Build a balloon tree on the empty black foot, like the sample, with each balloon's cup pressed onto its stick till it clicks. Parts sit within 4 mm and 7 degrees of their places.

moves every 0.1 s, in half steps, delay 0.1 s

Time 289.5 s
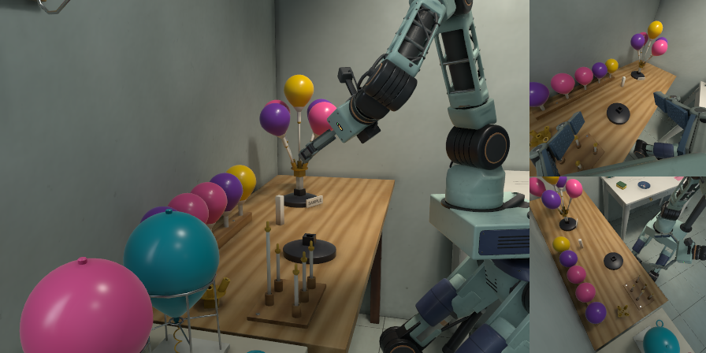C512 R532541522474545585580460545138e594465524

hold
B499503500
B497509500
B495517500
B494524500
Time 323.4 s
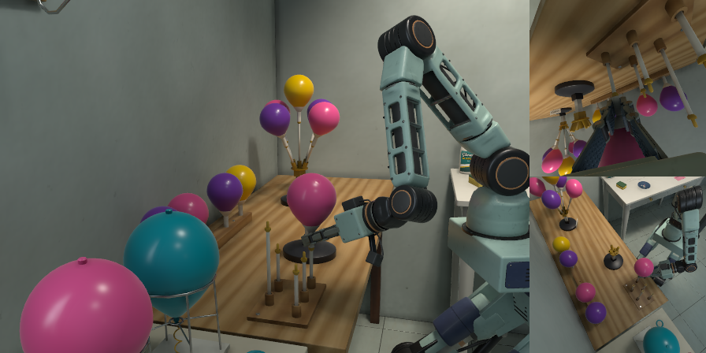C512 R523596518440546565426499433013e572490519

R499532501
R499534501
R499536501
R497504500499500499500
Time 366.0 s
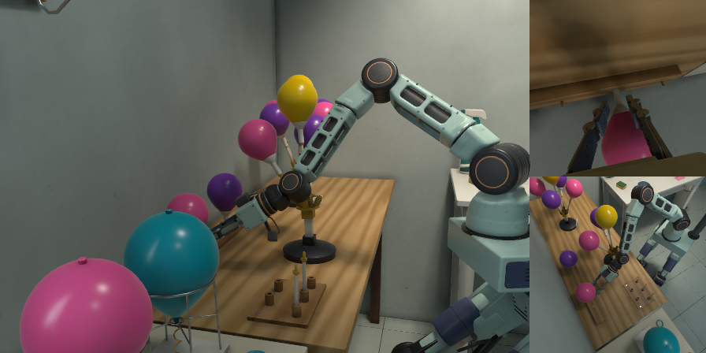C512 R456611559415552508490499401039e571512574

R455532503
R464520502500498500500
R480512502
hold
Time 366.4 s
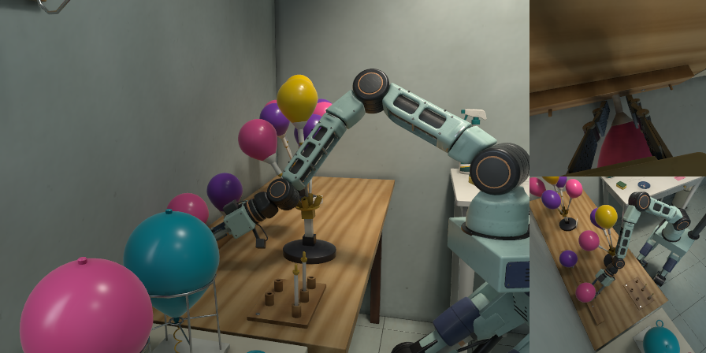C512 R447617560415552508491499400039e566518573

hold
R500500500500500500460
hold
hold
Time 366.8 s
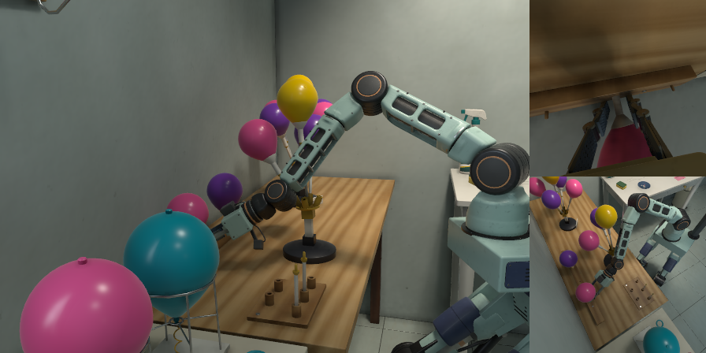C512 R447617560415552507491499400035e566518573

hold
hold
hold
R501494501
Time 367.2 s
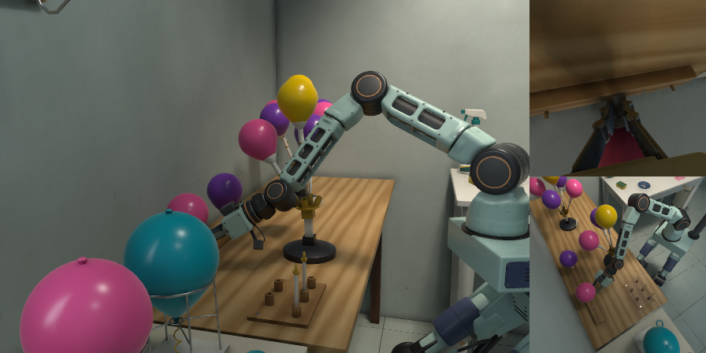C512 R447617560415552507491499400013e566518573

R500470500500502500500
R503444497500506500500
R518422487501516499500e517424441
R531414472500526500500
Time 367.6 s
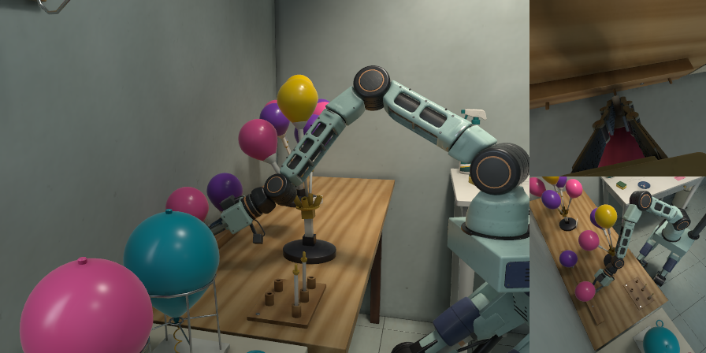C512 R447611560415552509489499401013e567513570

R550428454500532500500
R567448440500532500500
R577466433501530499500
R581478429500528497500
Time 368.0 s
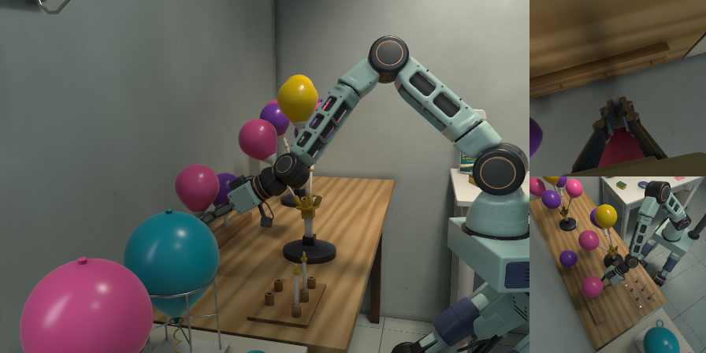C512 R459595549419552528467499406013e573493548

R584486429500526497500e516470440
R586490428501524499500
R587490429501522499500
R586490428500520500500
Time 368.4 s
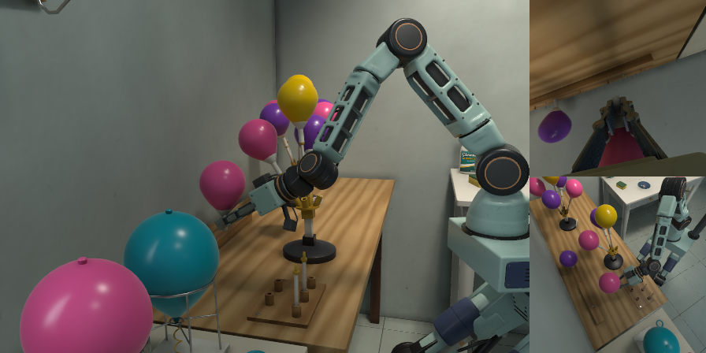C512 R477591534426552542450500413013e576487535

R587490429500520500500
R586492431500518497500
R586492428500516497500e506494459
R586492431500514500500
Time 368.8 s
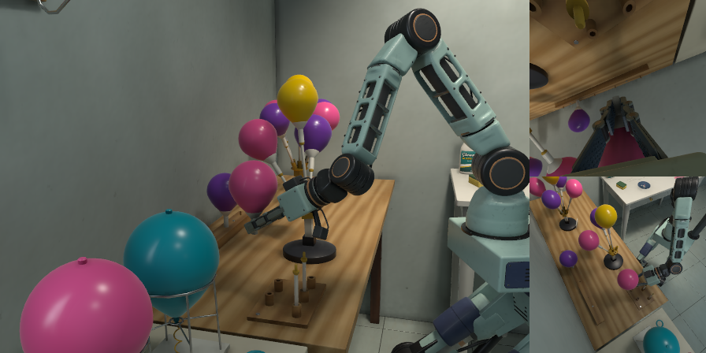C512 R496589519432552552439500421013e579484525

R584496432500512500500
R583500433501510499500
R569508445501508499500
R553516457
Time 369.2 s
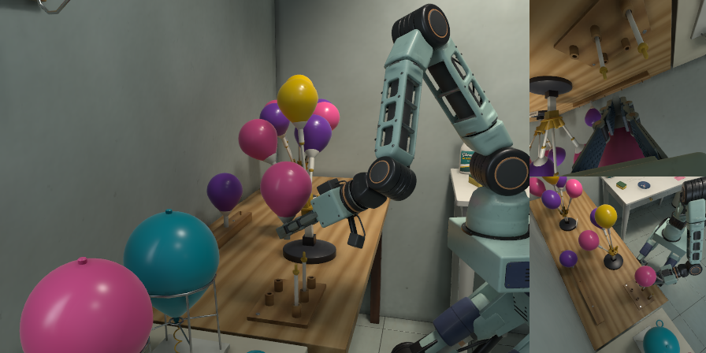C512 R513588505436552557433500425013e580484516

R530514476499504499500
hold
hold
hold
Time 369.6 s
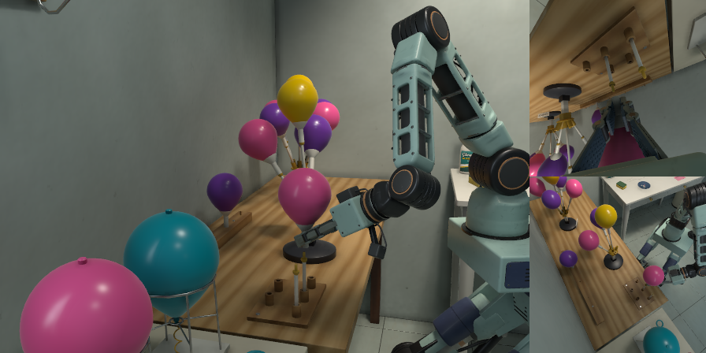C512 R518590500438552558431500427013e578486514

hold
R499504501
R497508506
R495510507
R497508506
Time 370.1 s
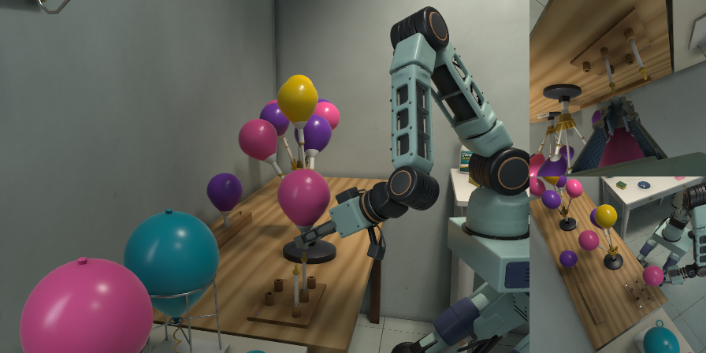C512 R518591501438553558432500427013e577486514

R497508503
R499510501
R500512500
R501512499
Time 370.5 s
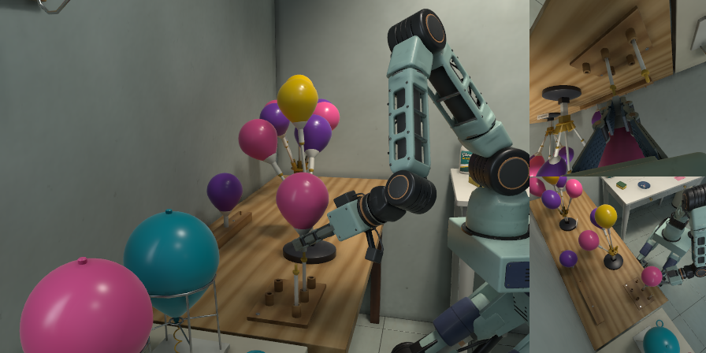C512 R517593502438553558432500427013e576487514

R500510500
R500510500
R500510500
R500510500
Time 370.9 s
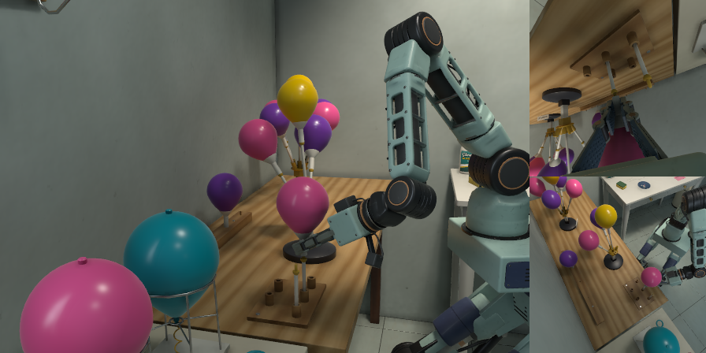C512 R518595502438553558432500427013e574489513

R500512500e489510502
R500512500e487510504
R500514500
R500520500
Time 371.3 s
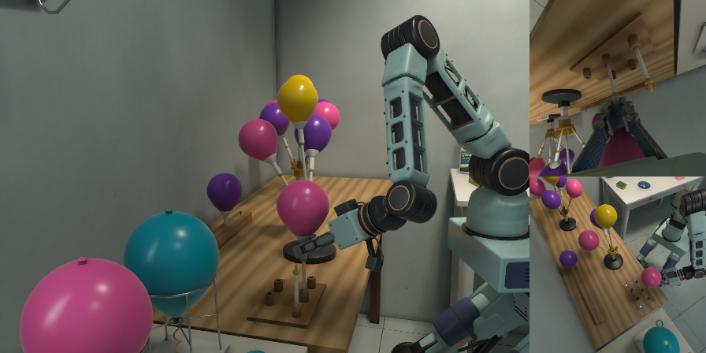C512 R518596502438552559432500427013e572490513

R500524500
R499528501
R499534501
R499536501
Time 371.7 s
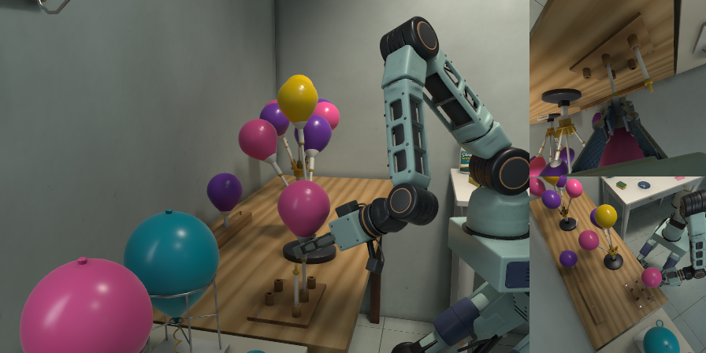C512 R518596501437551559431500427013e572491512

R499536501
R497504500497500497500
R499504501
hold
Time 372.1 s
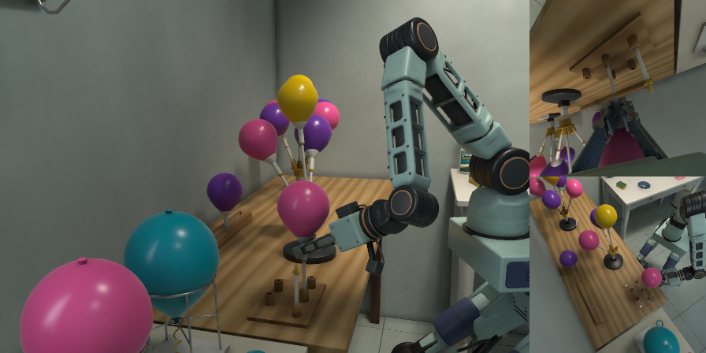C512 R518597501437550559431500427013e572491512

hold
hold
hold
R500476500497498497500
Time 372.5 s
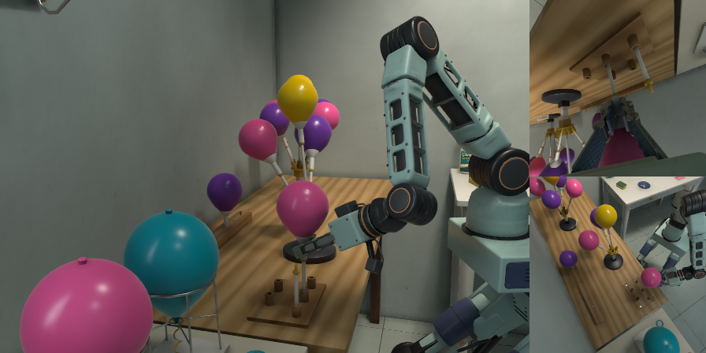C512 R518597502438551559431500427013e572491512

R501448504497500500500
R505430517502508509500
R505430536506518516500
R506438554510524520500e517486504
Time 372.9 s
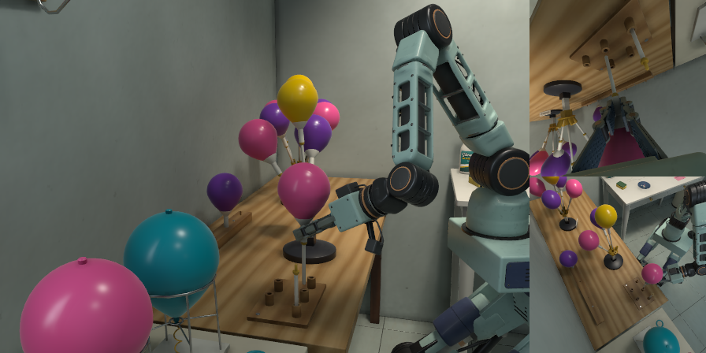C512 R518584505438548563428497431013e582483515

R509444570512526522500e507494505
R512454576512528522500e504496504
R514456581512530522500e505496506
R517458584510530520500e508494512
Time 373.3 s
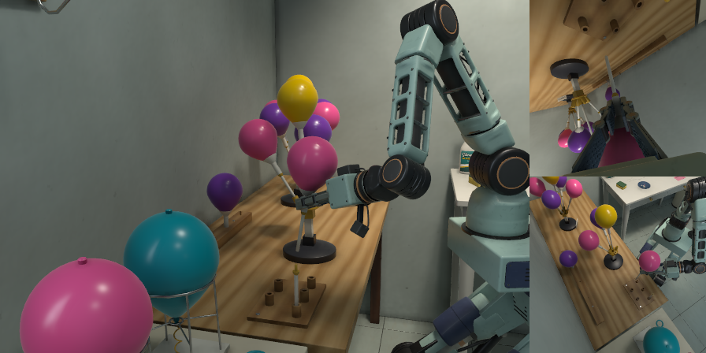C512 R521573521446533578416490447013e584482516

R523458588506532519500e513490518
R528460588502532517500
R534460588499532514500
R542462591494534511500
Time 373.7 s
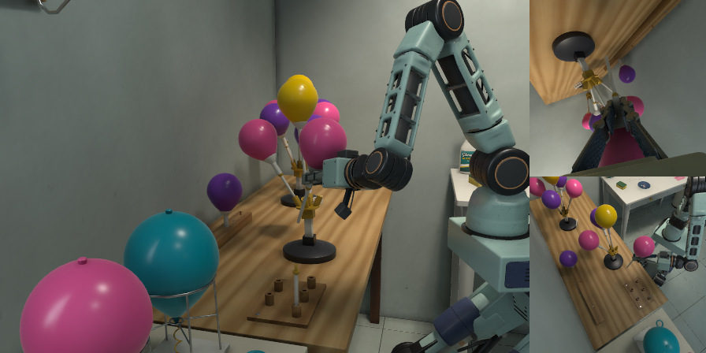C512 R526565538460525588409481464013e587479519

R548464589488532511500
R553468582484530512500
R554472578481528512500
R551478575477526510500
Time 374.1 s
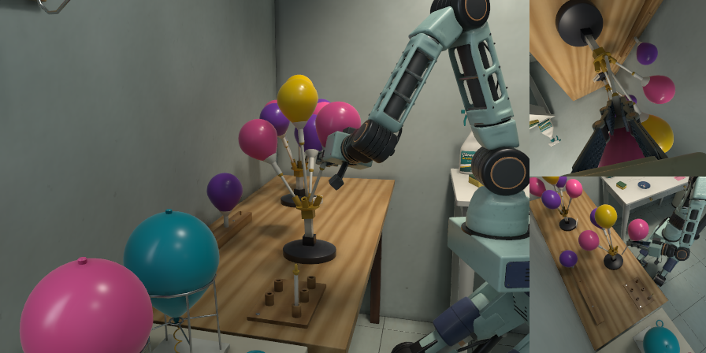C512 R538557559481533592405469492013e606472524

R549484572475522512500
R535500560478518512500
R520514546482516510500
R507514526488508505500
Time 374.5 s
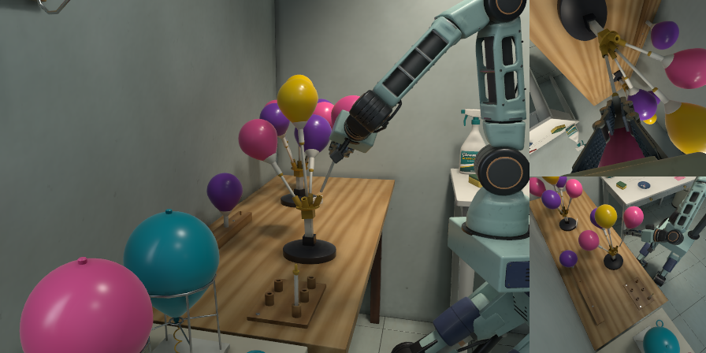C512 R545556571491546588408462510013e619469523

R502504509496502501500
hold
hold
hold
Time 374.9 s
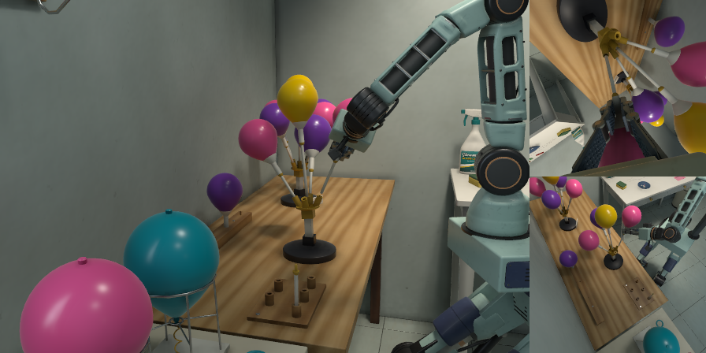C512 R546557573492549587409461513013e621469523

hold
R498504504503502500500
R498508507
R497508508504502499500
R498506507
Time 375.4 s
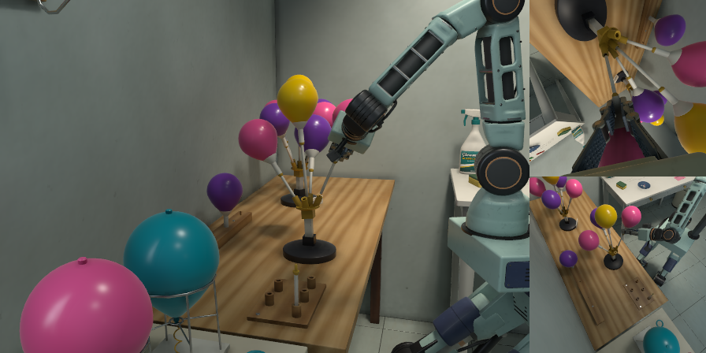C512 R546558574493547588409461514013e618469524

R497508503
R497510500
R497510500
R496510501
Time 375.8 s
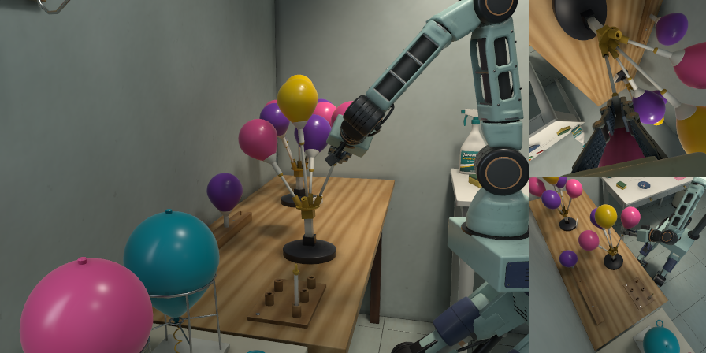C512 R545560575493546588409461514013e615470525

R496510501
R494510500
R496508501
R496508501
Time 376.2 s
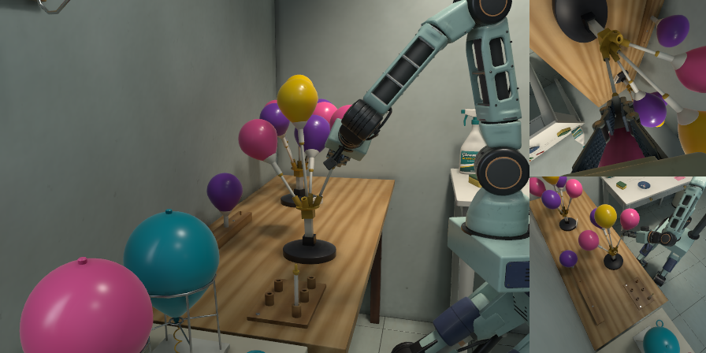C512 R544562575493546588409461514013e613470526

R497508500
R497510500
R496510501
R496510501
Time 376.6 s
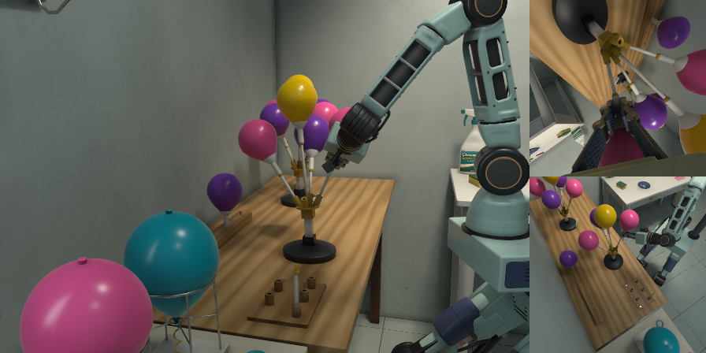C512 R543564575493546588409461513013e610471527

R497508500
R497506500
hold
hold
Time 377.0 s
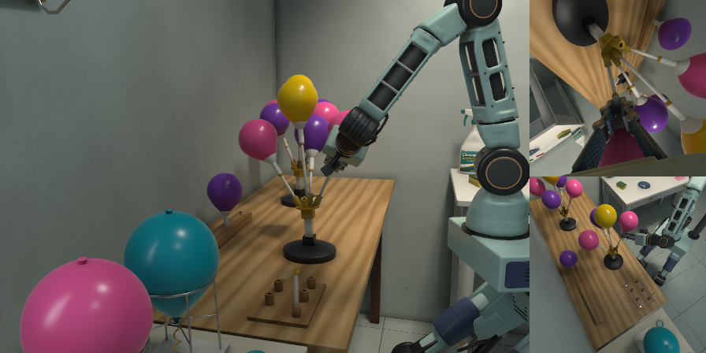C512 R543565575493546588409461514013e609471527

hold
R500500500500500500527
hold
hold
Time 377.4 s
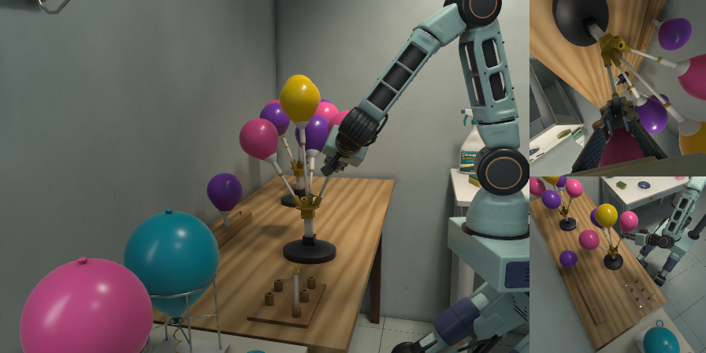C512 R543565575494546588409461514019e609471527

hold
hold
hold
hold
R501490480
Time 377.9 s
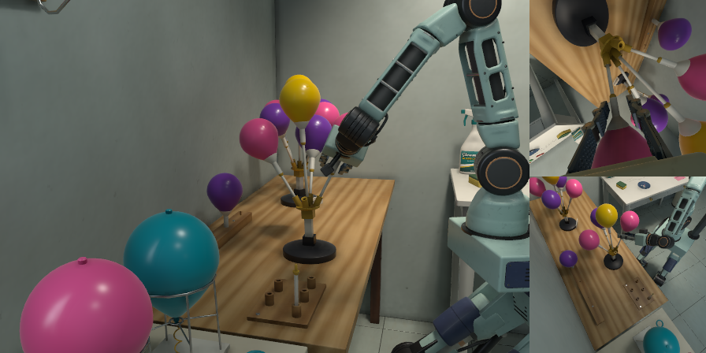C512 R543565575493546588409461514040e609471527

R504476456
R504468442492494500500
R503468441485488498500
R496472442477484499500
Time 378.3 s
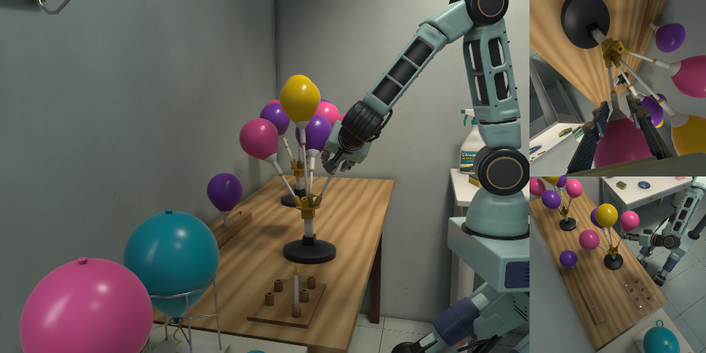C512 R543560566491550586408462512040e618469523

R484480447473482497500
R465492464471480494500
R447506483471480494500
R433520504471480494500
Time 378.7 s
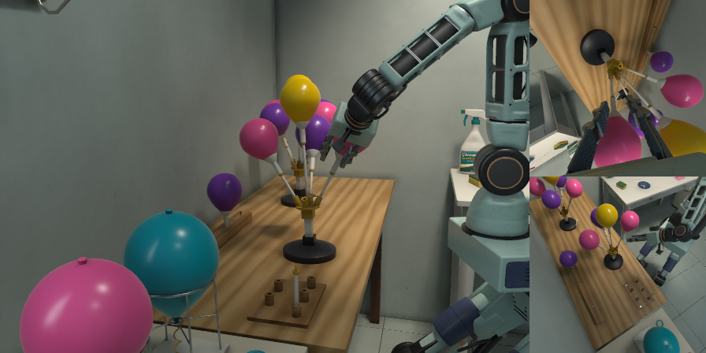C512 R538557556481566573406467506040e627469521

R431528519469478493500
R432536532471478491500
R427542539474478492500
R423550540478480490500
